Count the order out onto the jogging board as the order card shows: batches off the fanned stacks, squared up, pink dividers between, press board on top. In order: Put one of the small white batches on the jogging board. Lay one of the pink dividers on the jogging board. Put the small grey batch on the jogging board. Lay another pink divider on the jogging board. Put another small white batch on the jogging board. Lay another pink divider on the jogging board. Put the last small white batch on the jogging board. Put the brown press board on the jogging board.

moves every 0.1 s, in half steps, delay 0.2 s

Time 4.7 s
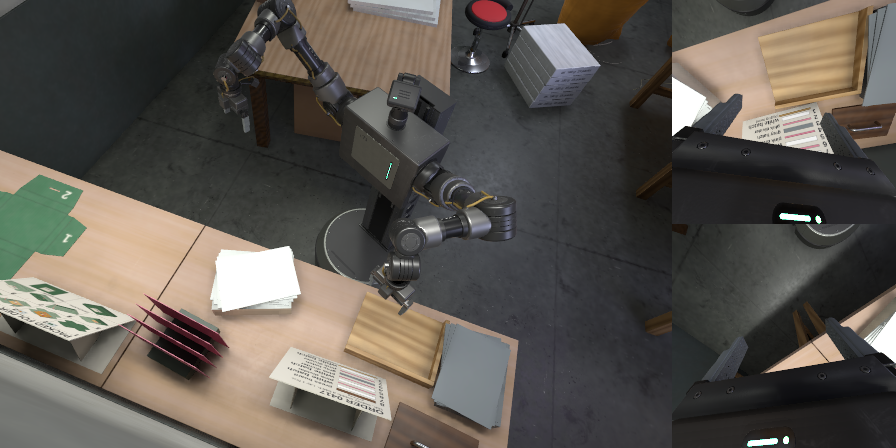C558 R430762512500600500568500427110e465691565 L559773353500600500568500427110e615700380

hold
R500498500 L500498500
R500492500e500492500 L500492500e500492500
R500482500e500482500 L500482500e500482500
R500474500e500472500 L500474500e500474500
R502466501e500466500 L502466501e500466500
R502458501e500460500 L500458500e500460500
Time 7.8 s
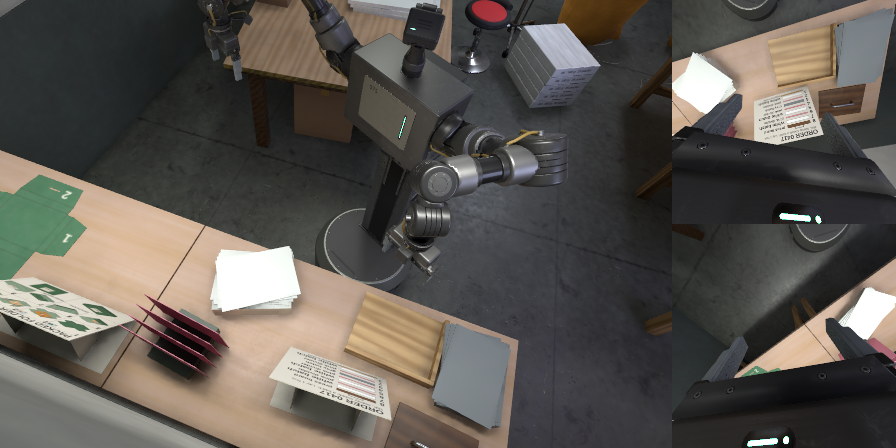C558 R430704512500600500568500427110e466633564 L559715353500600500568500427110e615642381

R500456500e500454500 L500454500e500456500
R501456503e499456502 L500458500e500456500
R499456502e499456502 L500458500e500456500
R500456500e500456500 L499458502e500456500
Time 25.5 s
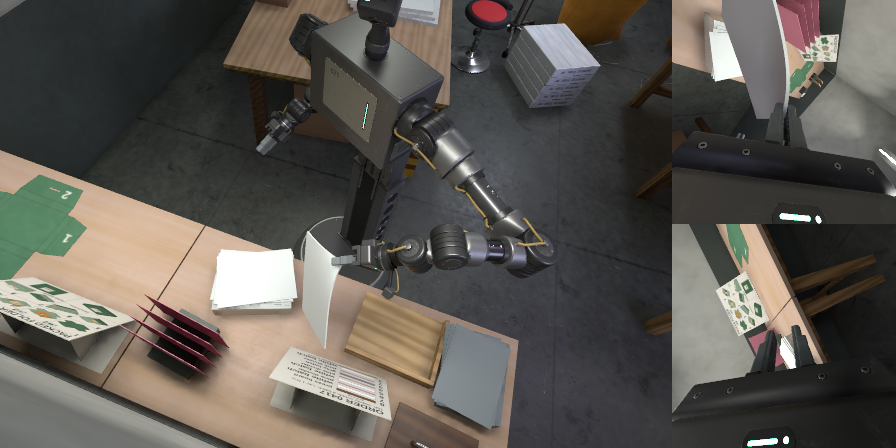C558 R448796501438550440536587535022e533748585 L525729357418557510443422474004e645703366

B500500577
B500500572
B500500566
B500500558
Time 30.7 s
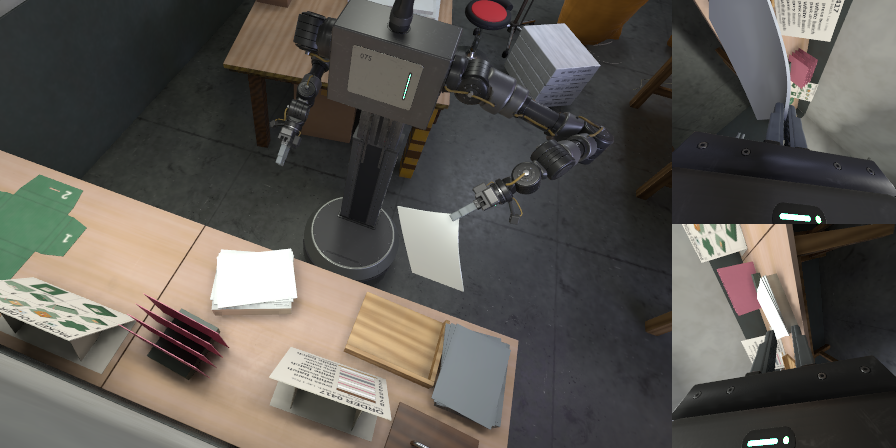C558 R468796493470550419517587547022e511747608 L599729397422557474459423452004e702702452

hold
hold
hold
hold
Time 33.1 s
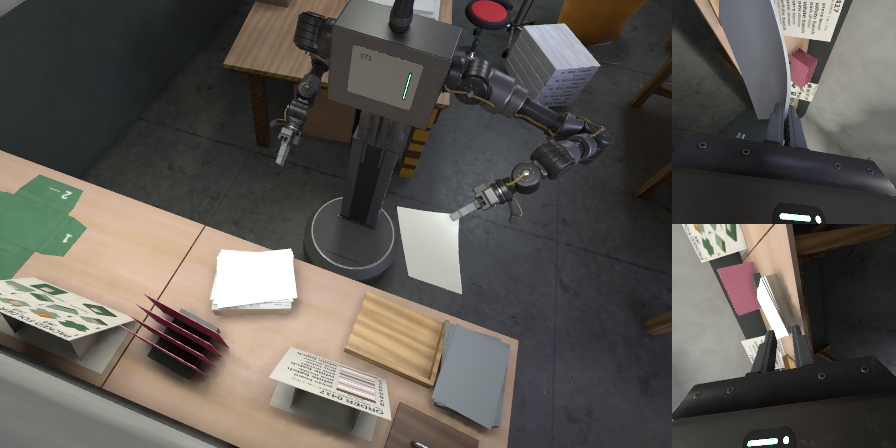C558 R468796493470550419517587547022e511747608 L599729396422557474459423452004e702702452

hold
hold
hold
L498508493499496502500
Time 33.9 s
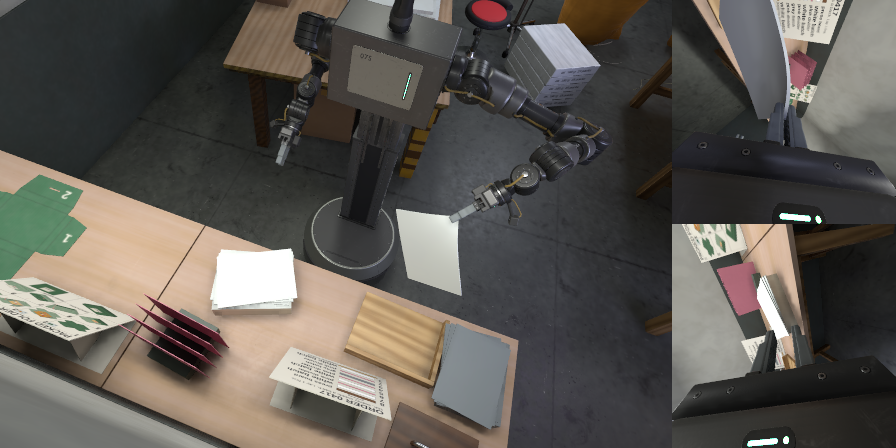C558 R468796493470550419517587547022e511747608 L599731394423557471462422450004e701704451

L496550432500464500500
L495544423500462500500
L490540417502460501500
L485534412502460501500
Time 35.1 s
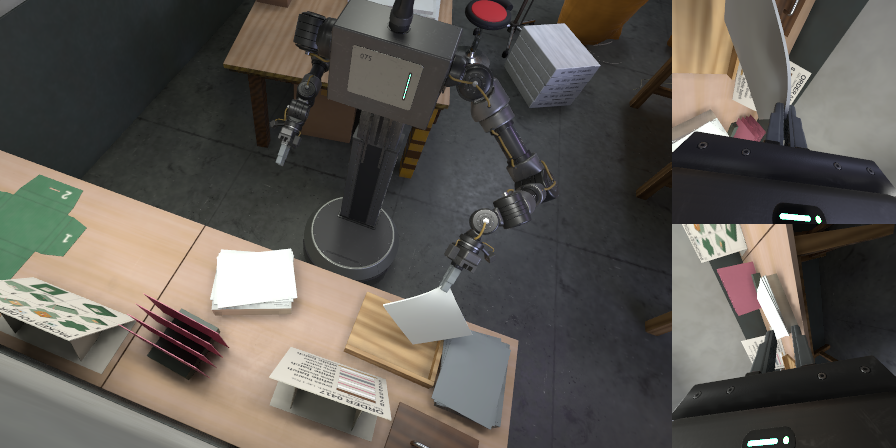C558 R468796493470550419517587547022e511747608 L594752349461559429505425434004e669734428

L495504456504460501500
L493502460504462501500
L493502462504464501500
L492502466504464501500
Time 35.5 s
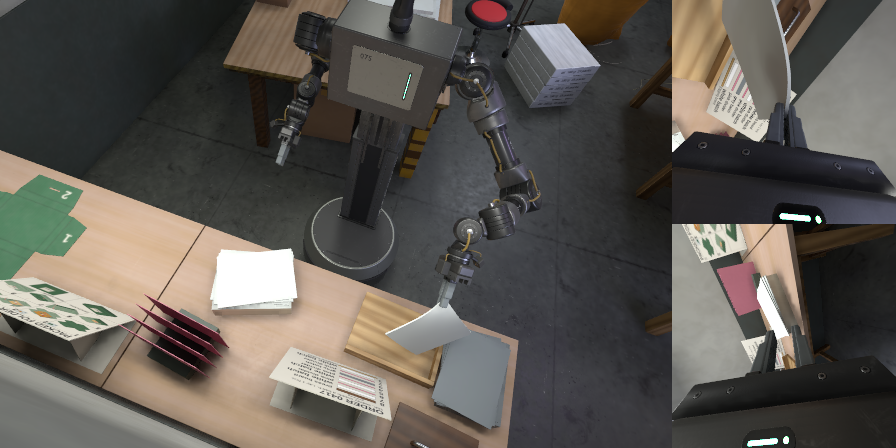C558 R468796493470550419517587547022e511747608 L592754339481561423523427436004e656737421

L492500470504468501500
L496498480504476501500
L498496487502484501500
hold
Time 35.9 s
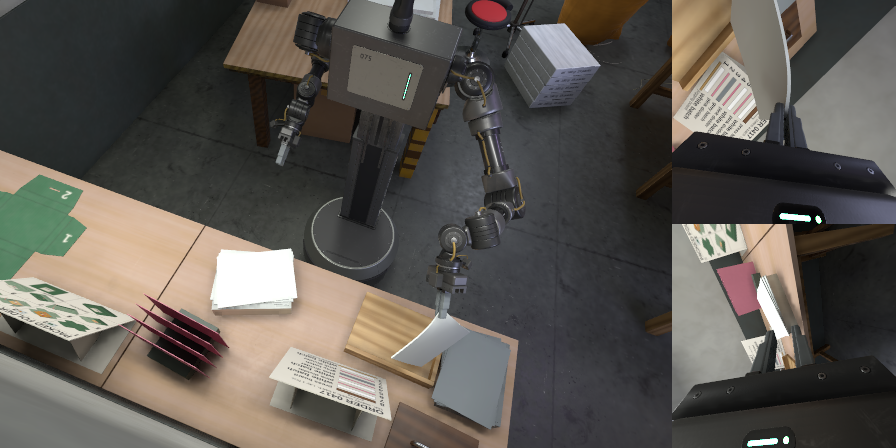C558 R468796493470550419518587547022e511747608 L591755332498564423538429440004e643737416

L500498500500496500500
hold
hold
hold
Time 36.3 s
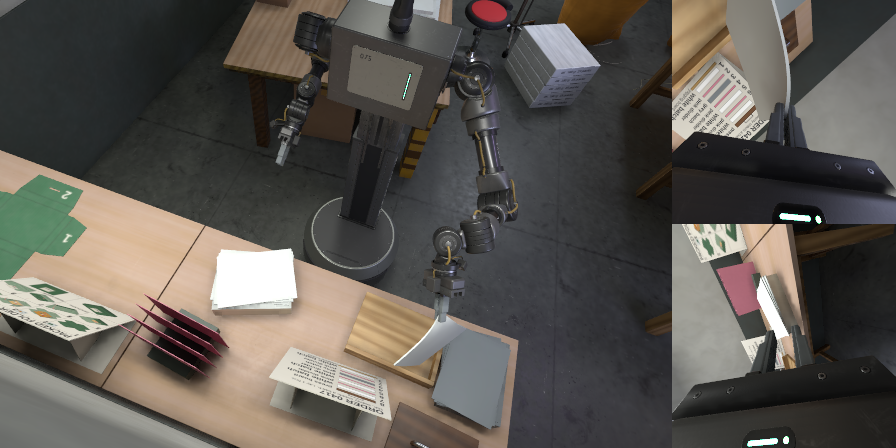C558 R468796493470550419517587547022e511747608 L591755331502565424541430441004e641737415

hold
hold
hold
L500498500498500499500
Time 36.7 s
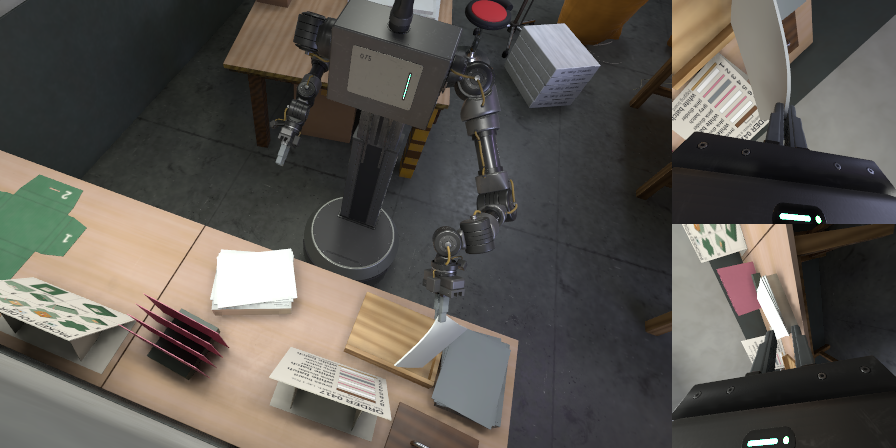C558 R468796493470550419517587547022e511747608 L591755331502565424541430441004e641737415

hold
hold
hold
hold
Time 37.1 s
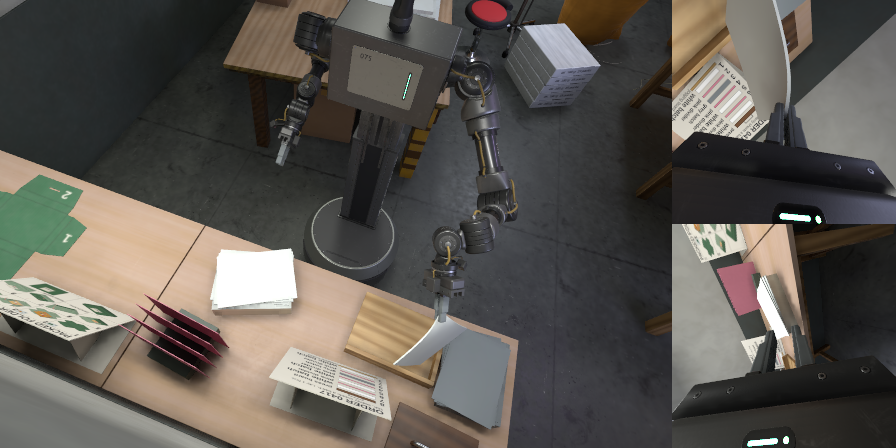C558 R468796493470550419517587547022e511747608 L591755331502564424540429442004e641737415

hold
hold
hold
hold
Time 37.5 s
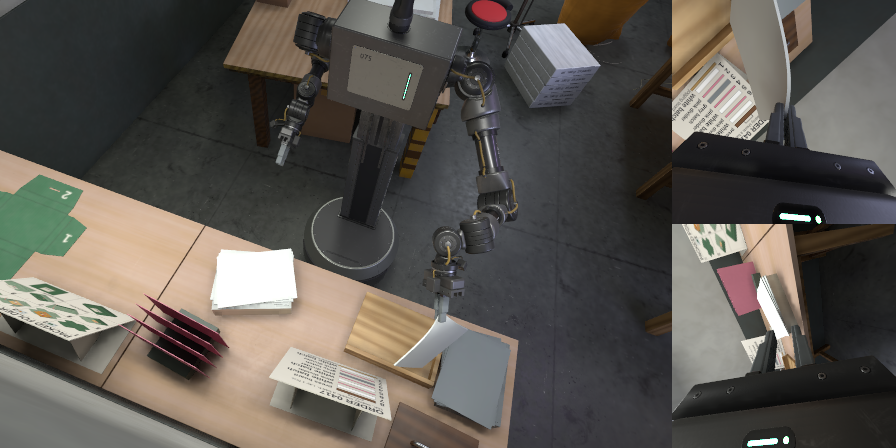C558 R468796493470550419517587547022e511747608 L591755331502564424540429442004e641737415

hold
hold
hold
hold
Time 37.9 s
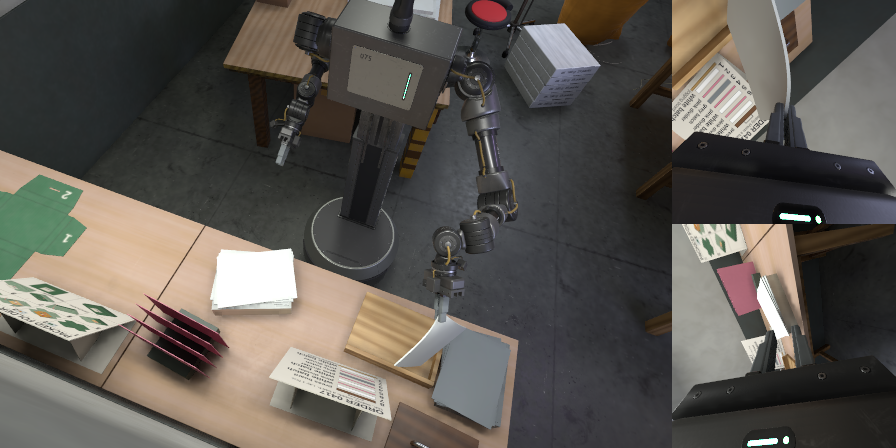C558 R468796493470550419517587547022e511747608 L591755331502564424540429442004e641737415

hold
hold
hold
hold
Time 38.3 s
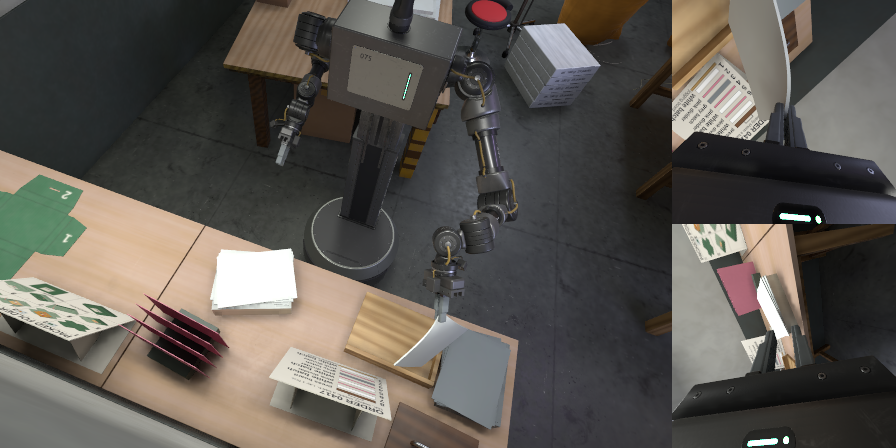C558 R468796493470550419517587547022e511747608 L591755331502564424540429442004e641737415

L499506502
L499518502
L497536501
L495548503
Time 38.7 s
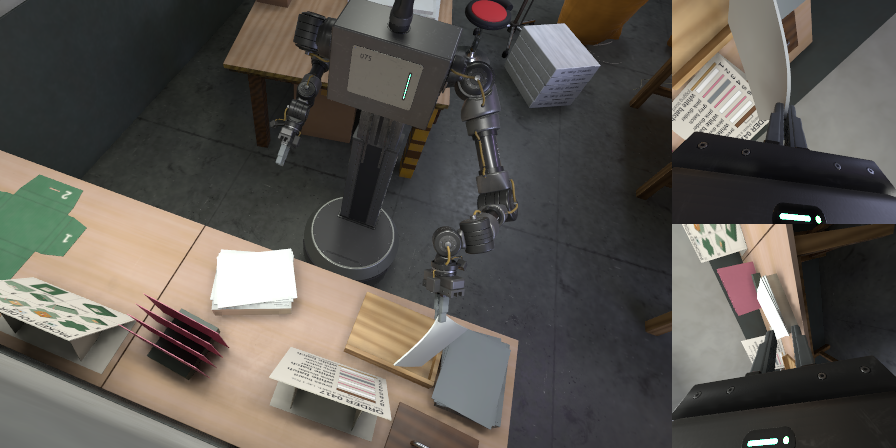C558 R468796493470550419517587547022e511747608 L590756331502564424540429442004e642737415

L488556513
L482552526
L471546541
L465538552
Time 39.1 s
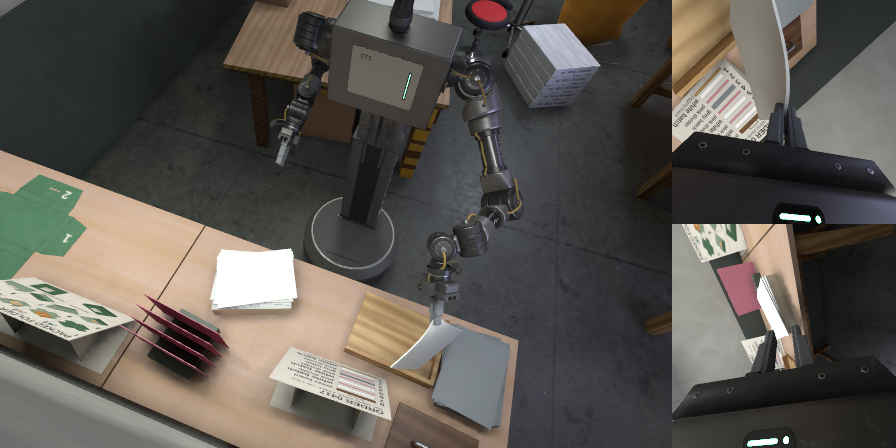C558 R468796493470550419517587547022e511747608 L589766332502565424540429442004e646738417

L461540557
L459542557
L459548557
L459552558498500499500
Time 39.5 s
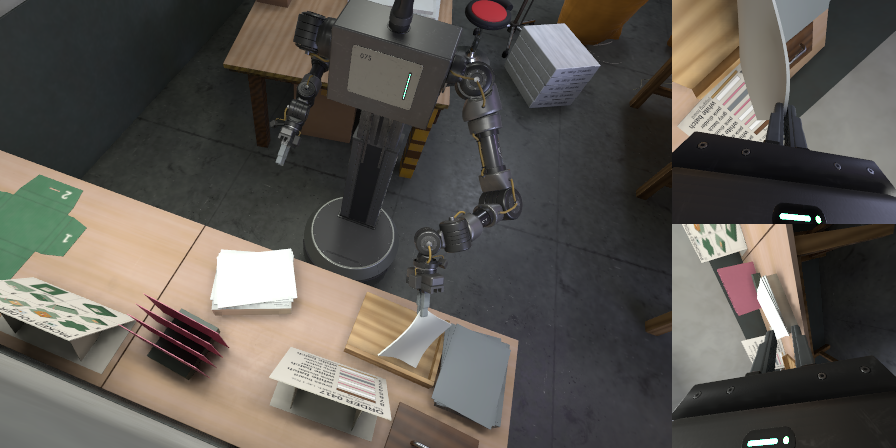C558 R468796493470550419518587547022e511747608 L582774342502564423540429442004e646743420

L459554558496502499500
L459556558497502497500
L462562555497502495500
L463568551497502495500
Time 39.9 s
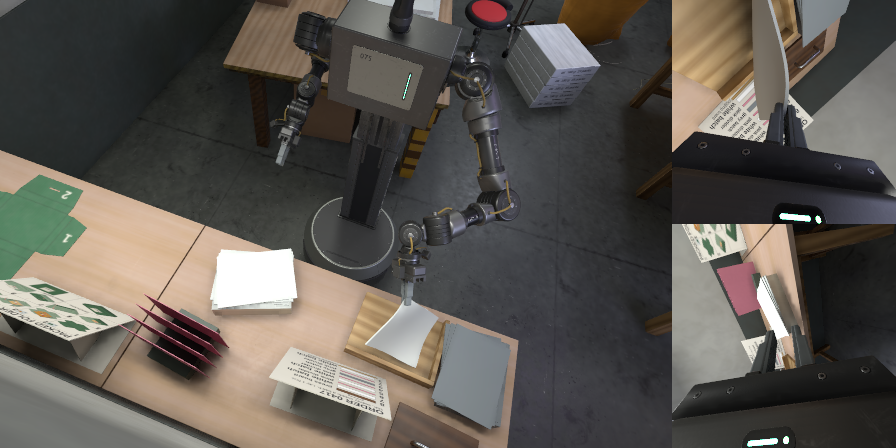C558 R468796493470550419517587547022e511747608 L573785354502563422539428443004e644741419

L467572546496502492500
L469576545495504490500
L473576540493504489500
L477574535493504487500
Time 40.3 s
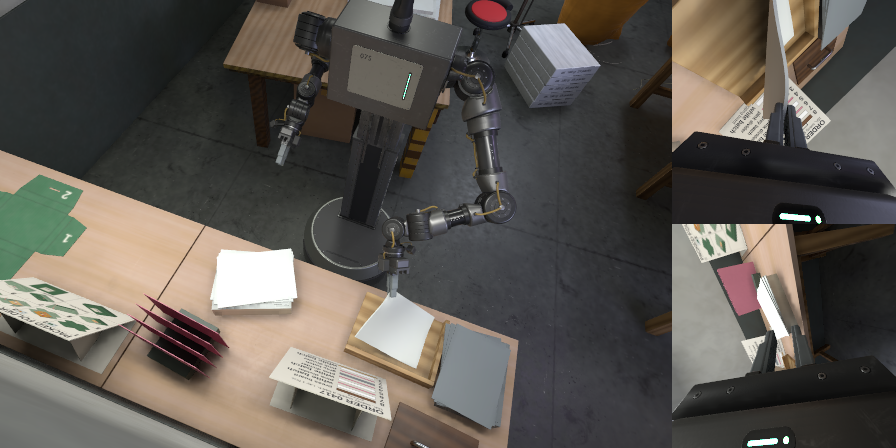C558 R468796493470550419517587547022e511747608 L566799365504561421535425443004e635738414

L480572530493502487500
L484572526493502487500
L485570522493504487500
L487568521493504487500
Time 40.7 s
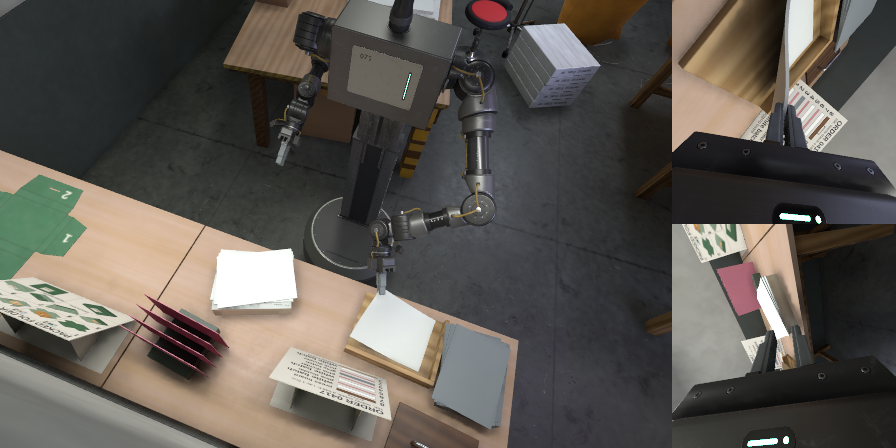C558 R468796493470550419518587547022e511747608 L562814371507557418528420447004e621740413

L490566518493502487500
L494560513493502489500
L496550505493502489500
L499546502491502489500
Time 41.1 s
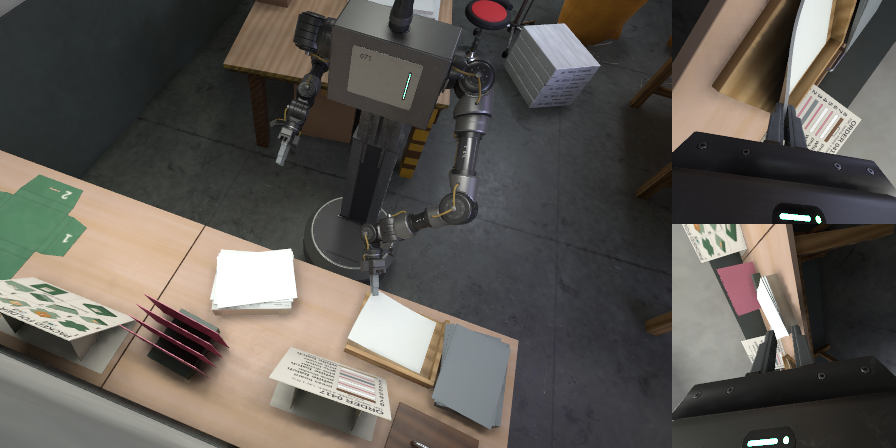C558 R468796493470550419518587547022e511747608 L559827375510553415520416450004e609746418

L501538498492500491500
L503530497494500494500
L503518497
L503510497
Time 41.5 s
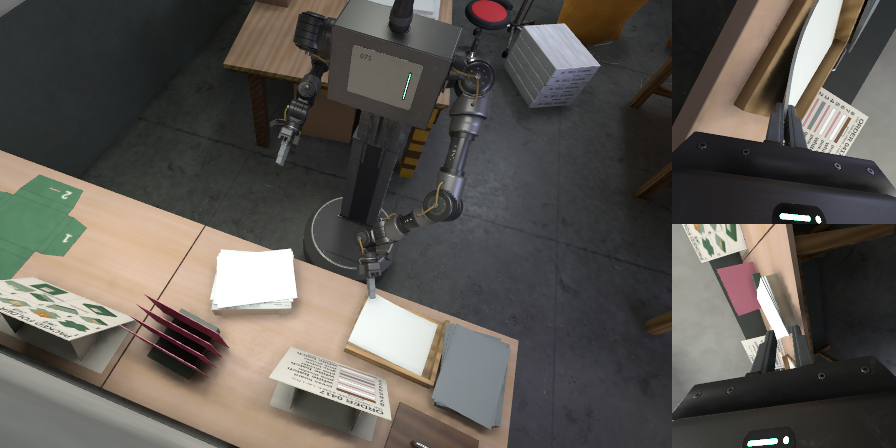C558 R468796493470550419518587547022e511747608 L559836375512547413515412455004e602751423

hold
L501502498499502497500
hold
L500500500
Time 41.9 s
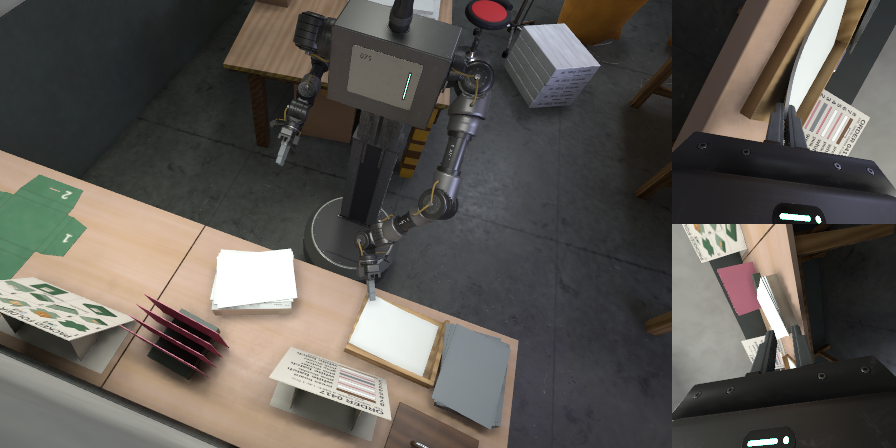C558 R468796493470550419517587547022e511747608 L560838375513546412513412455004e601752424

L500500500500500500500
L501500498
L502498494500498500500
L504498489
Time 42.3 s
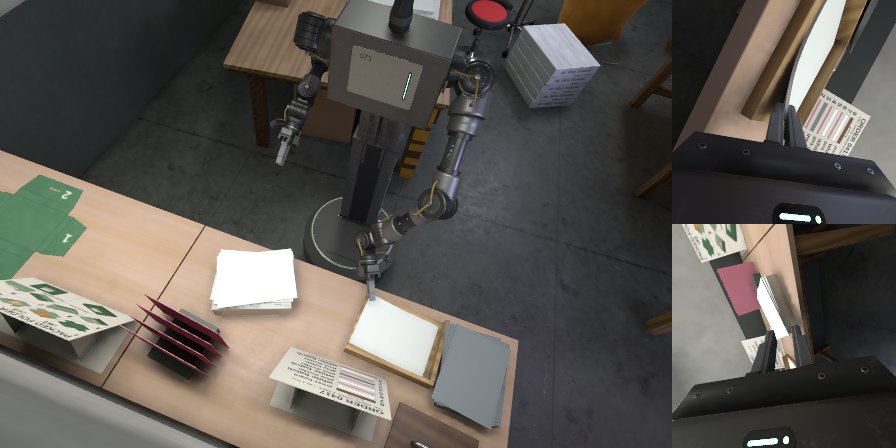C558 R468796493470550419517587547022e511747608 L560838375513546412513411455004e601752424

L505498485498496499500
L505498483
L505498485500496500500
L505498483
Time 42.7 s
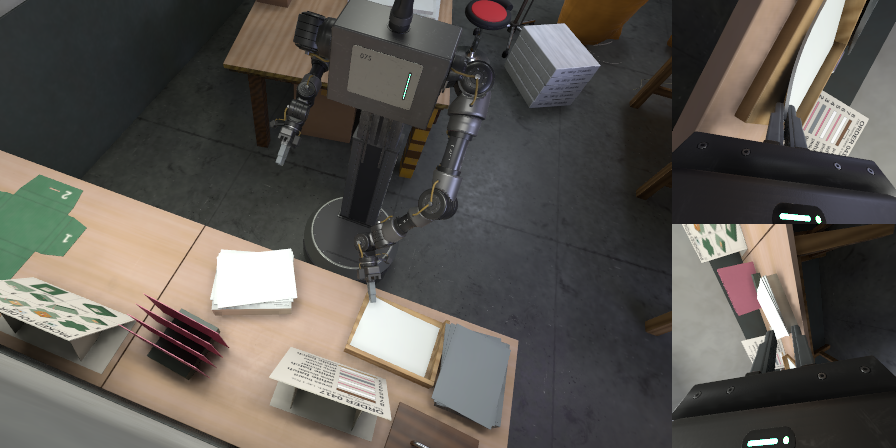C558 R468796493470550419517587547022e511747608 L560838372514546412514411456004e601752425

L505498485500498500500
L503498490
hold
hold
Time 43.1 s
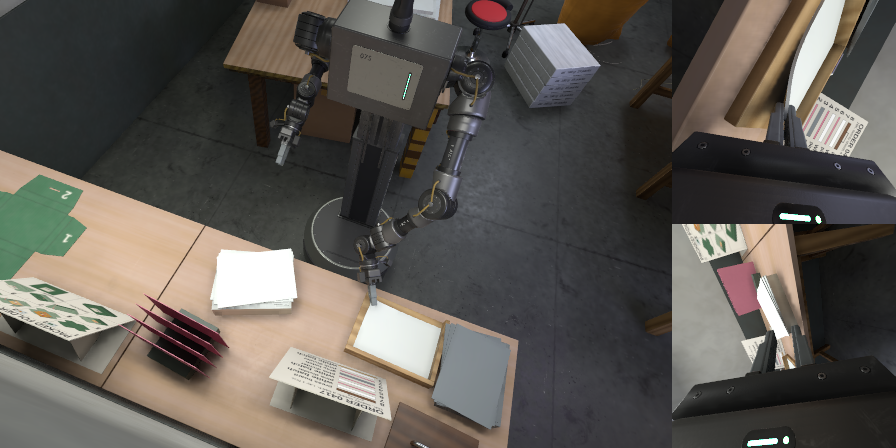C558 R468796493470550419517587547022e511747608 L561837370516546413515412456004e601752424

L501502496500498500514
hold
hold
hold
hold
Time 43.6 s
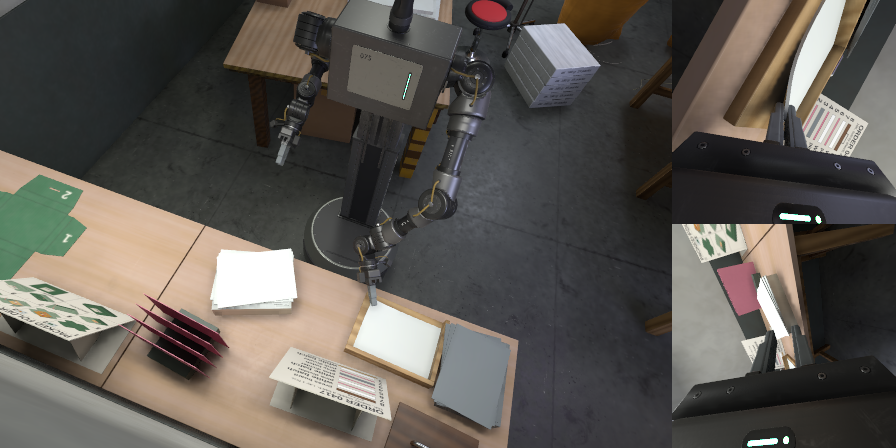C558 R468796493470550419518587547022e511747608 L561838370516547413516412456004e601752425

hold
hold
L500498508
L497496516
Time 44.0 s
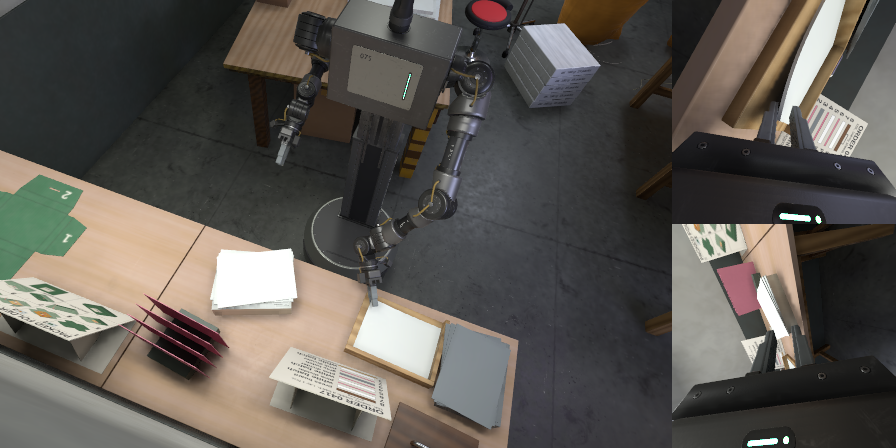C558 R468796493470550419517587547022e511747608 L561838369517546413515412456018e601752425

L496494528
L493490537
L491476541
L493456537
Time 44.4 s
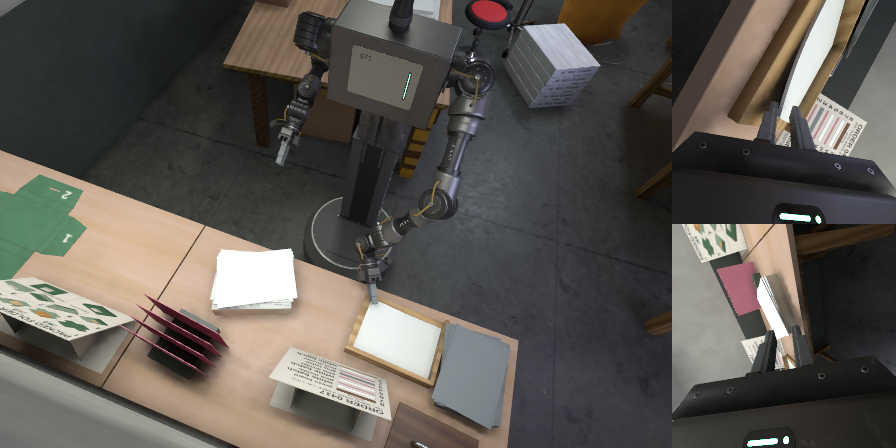C558 R468796493470550419517587547022e511747608 L560837373516546413515412456018e602752424

L495434530
L496424526
L497432518
L498454512
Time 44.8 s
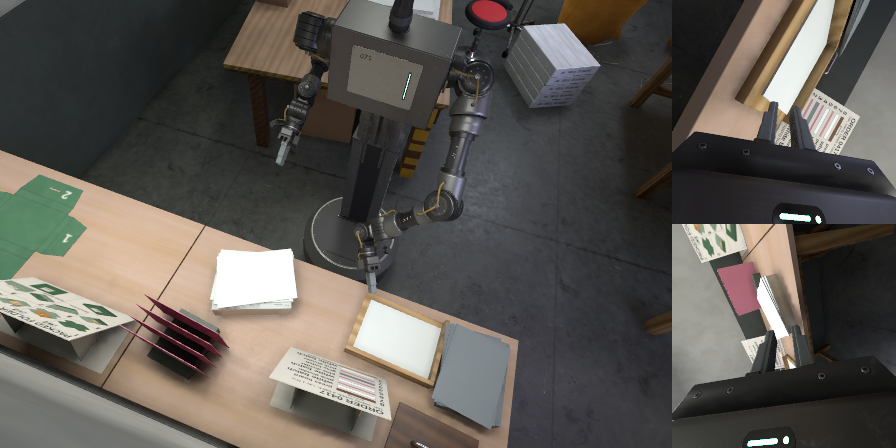C558 R468796493470550419518587547022e511747608 L559827380516546413515412456018e607748419

L499476504
hold
hold
hold
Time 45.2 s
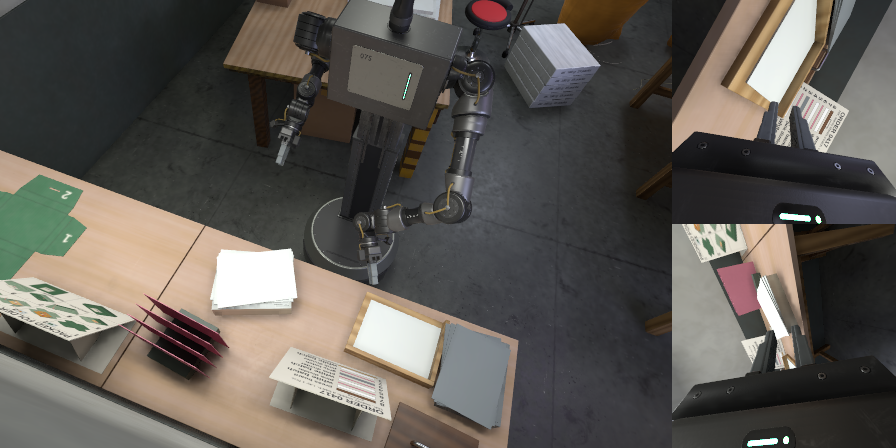C558 R468796493470550419517587547022e511747608 L559819383516546413515412456018e610746417

hold
R488502498497504501500 L504498501503500497504
R474504496493508502500 L507494498508500494500
R447504494489514503500 L516488495518500491500
R423502491484522504500 L523482488526500489500
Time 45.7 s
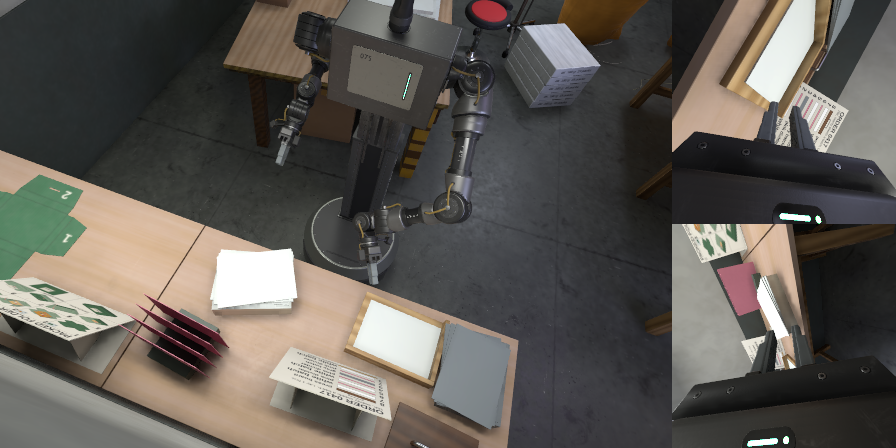C558 R467797493468549419518587546022e511748607 L559818383517547414514412455020e611746418

R404492491482528505500 L532478485531502489500
R397480493482530503500 L537476482533504489500
R394464497483532501500 L546476479534508492500
R394454499484534499500 L551478476533512495500
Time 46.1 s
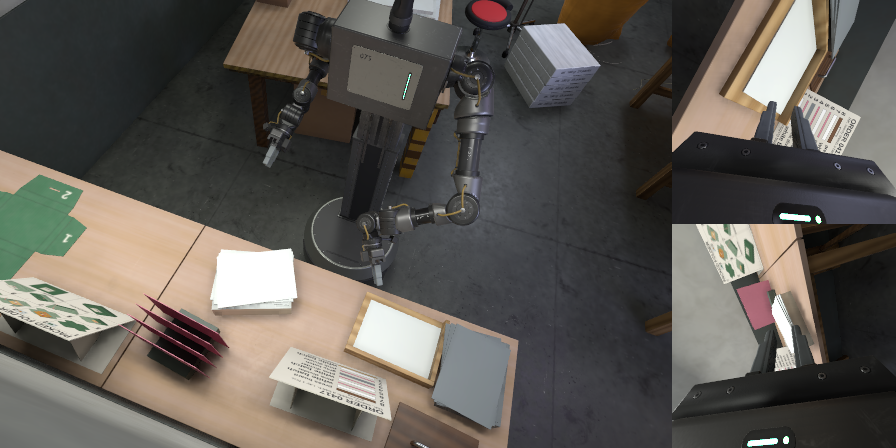C558 R448795491453538420522592531022e509754601 L565814380521563425507423437022e625750422

R397446502482536497500 L556482473529518503500
R403440503483534495500 L558486476524522510500e569536567
R408436507483534495500 L561490479519526514500e567530567
R412436508483534495500 L560494487515526519500e564522564
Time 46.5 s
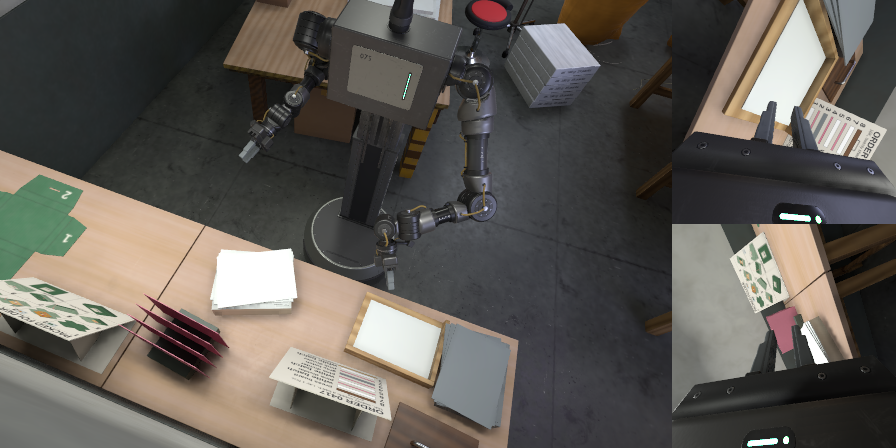C558 R429787491437531428529595515022e505761594 L574811376515577437499437423022e640759435

R414434509481534494500 L560498496511528520500e566510556
R415432509481534494500 L559498506509530519500e575492542
R419434513481534494500 L559498520505532518500e589476536
R424438514481534494500 L556496536503532518500
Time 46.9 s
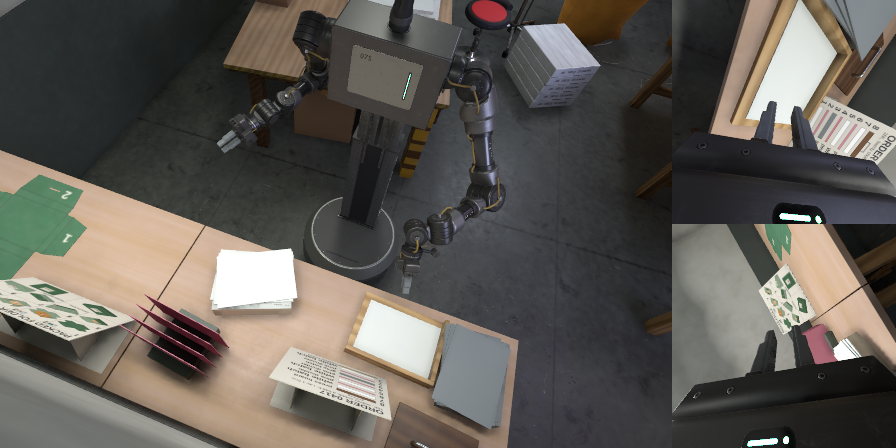C558 R411773492423525441534594496022e500768584 L586810374493583445491444417022e654761446

R430438518480534496500 L554494554498530514500
R431440519480534496500 L552490570495528511500
R431442521482534497500 L547486586490524505500
R430442522482536497500 L541482597485520502500
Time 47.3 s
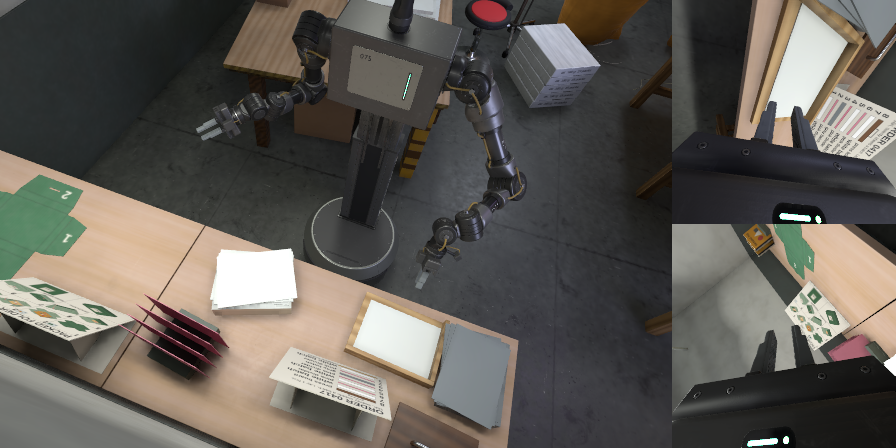C558 R396761495412521457534591475022e494776569 L598809382473582449479444420022e674754456

R434446524482536497500 L531480602481514500500
R438450525482534497500 L524478604479508502500
R439452527482534499500 L518478606477500501500
R441454530482536497500 L514476609474494502500
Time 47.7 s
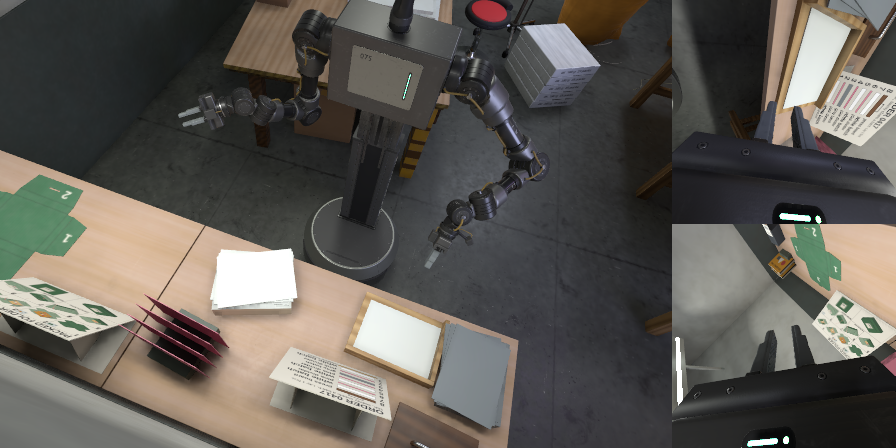C558 R383749500405519476528585456022e488781541 L605805402465576445470435430022e689746475

R441458534484538497500 L512476610472490502500
R444462533484536497500 L512478604472486504500
R445466535485536495500 L509480601471484506500
R446468538485536493500 L505482592473484506500
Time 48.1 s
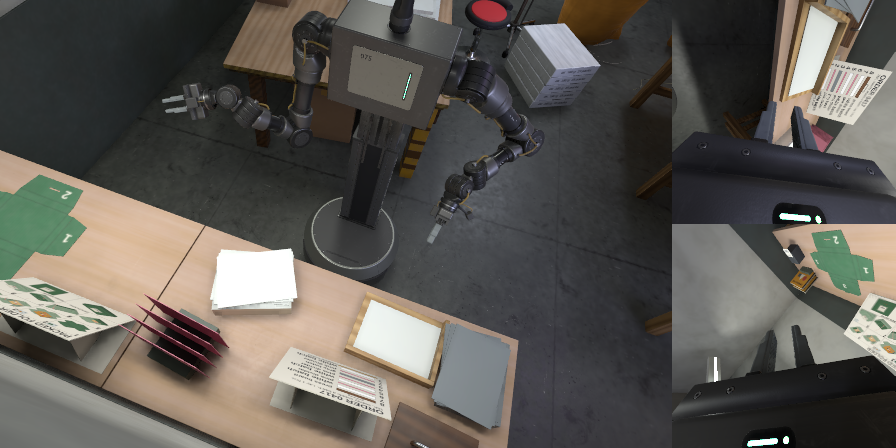C558 R370739506402519499516577439022e479777510 L608800426465563430474422443022e685749513

R448470540485536493500 L503486570480486504500
R449472543485538493500 L501494544489490503500
R450474545486536491500 L500498519495494503500
R453478544486536490500
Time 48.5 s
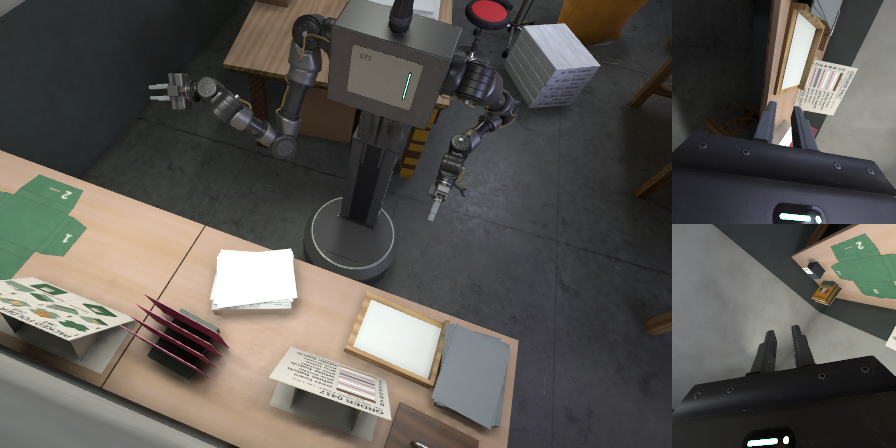C558 R360734514404524517505570429022e465764490 L609796440469551420481414452022e674745539

R456484549486534490500
R457486552485534489500
R458492556484532485500 L499500502
R454494559483532482500e419408479
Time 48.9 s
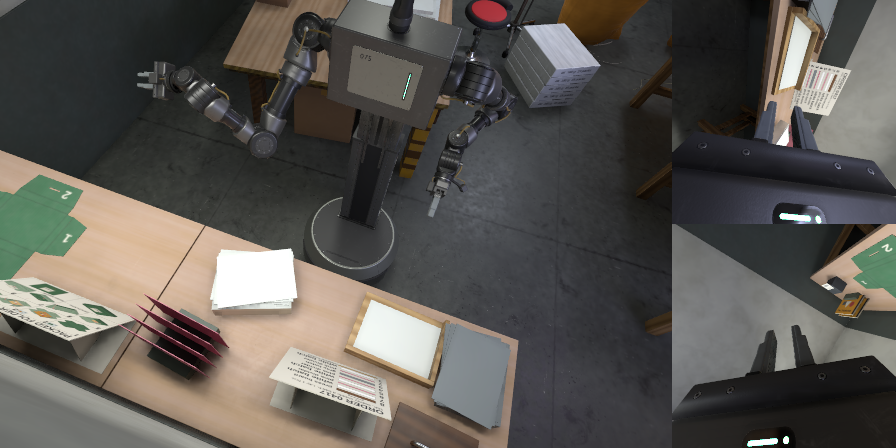C558 R350730524414534539489562422022e449750482 L609797441470550419482413453022e673745540

R458502560483530482500e424402481
R461504557483528482500e429396484
R467506553483524480500e435398494
R470506549483520480500e436408512
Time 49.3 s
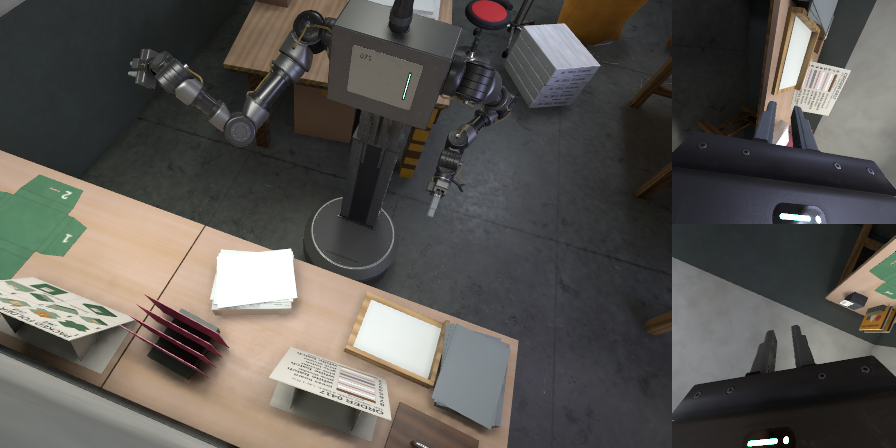C558 R342730535427547550481555419022e434731478 L609797441470550419482413453022e673745540

R477506539488514486500e451432516
R486506525492510491500e469454511
R495502511
R499500502498502499500
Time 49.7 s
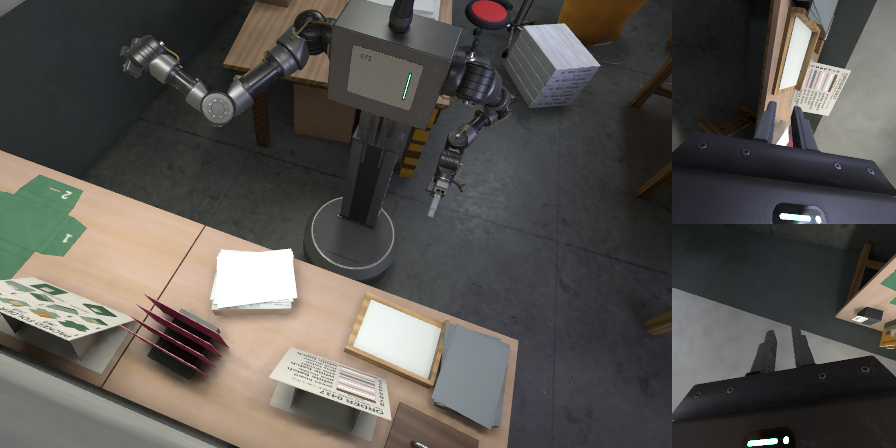C558 R336731544440560553476549416022e424716480 L609796441470550419482413453022e673745540

hold
hold
hold
hold
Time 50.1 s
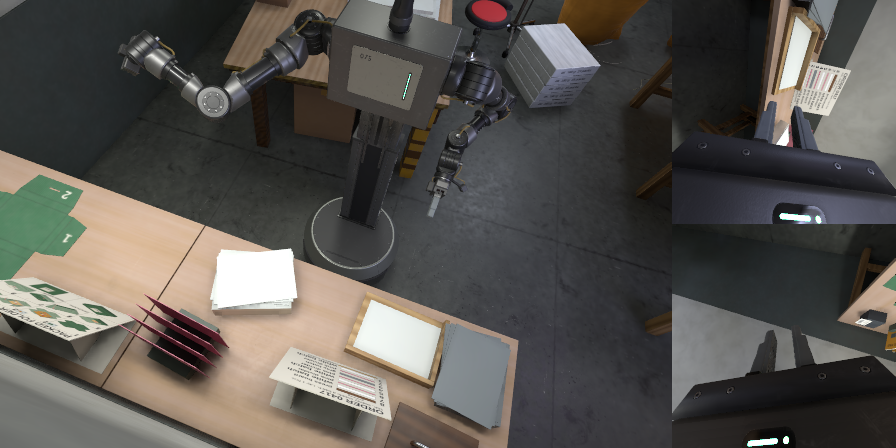C558 R336731544442561553475549416022e423715481 L609797441470550419482414453022e673745540

hold
R500498500
hold
hold
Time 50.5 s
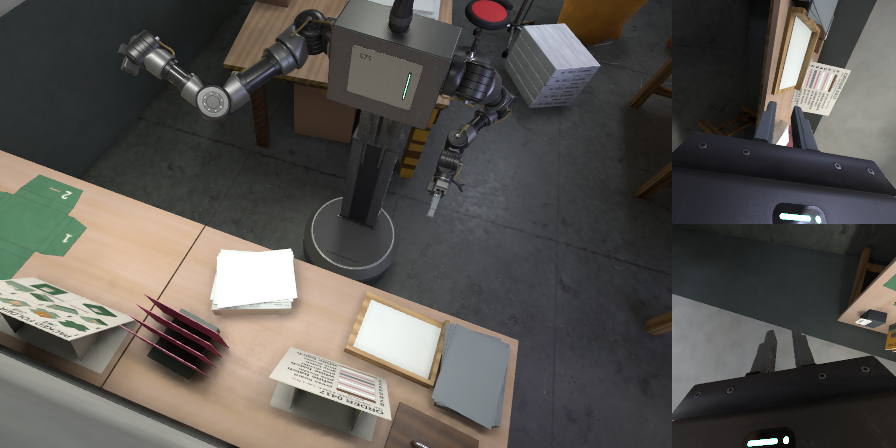C558 R336732545442561553475548416022e423715481 L609796441470550419482414453022e673745540

hold
hold
B500500509
B500500524
R499500496 L502500501 B500500542
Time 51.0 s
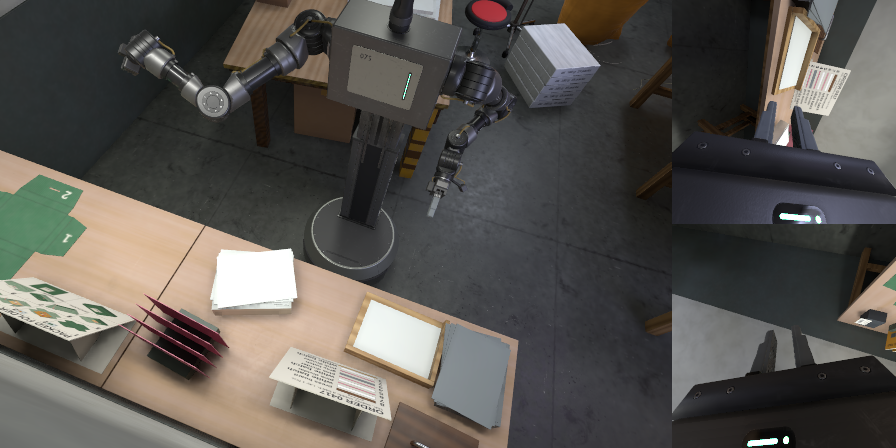C558 R336731544441561553476548416022e424715480 L609796441471550419482413453022e673745541

R502498492 B500500556
L504502499 B500500567
R503498497 B500500572
R501500498 B500500572
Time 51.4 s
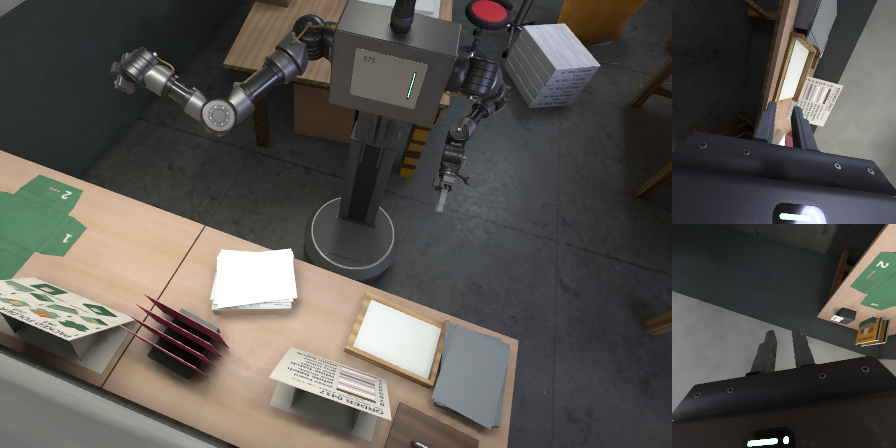C558 R336731510434562543488548413022e433715460 L622796449483550415490414451022e671745557

B500500566
B500500556
R499500504 B500500542
B500500525
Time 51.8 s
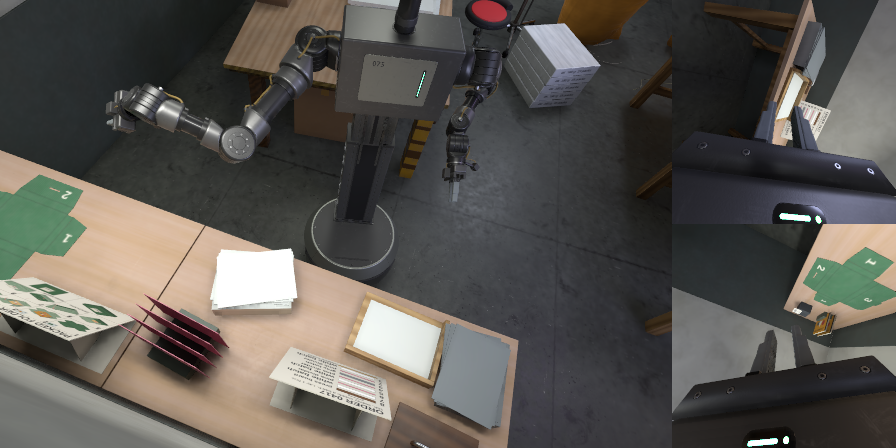C558 R344731467427561530505549413022e448715437 L636797462499550414499414450022e664745577

R496500505 L498498499 B502500510
R496500507 L496498499 B509500507
R497500503 B520500513
B533501523
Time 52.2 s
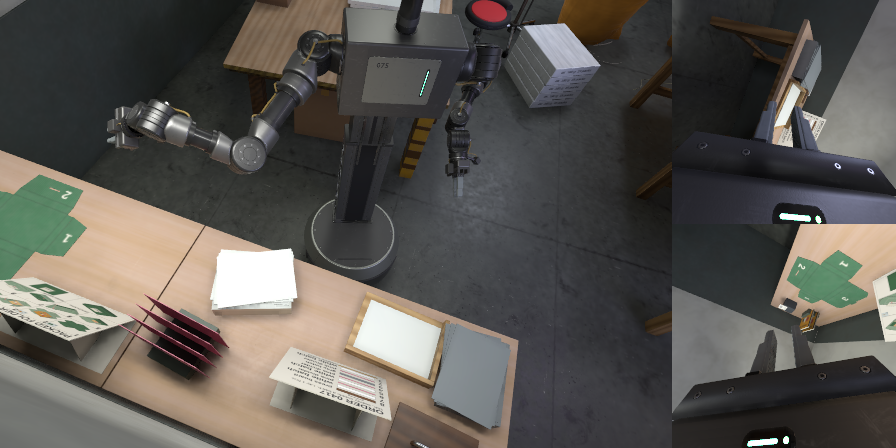C558 R347731457426561527509548413022e453715430 L639796465503550413501413450022e661745581

R505502483 L503504490 B544501531
B553502537
B560502542
R503498499 L502500501 B566503547
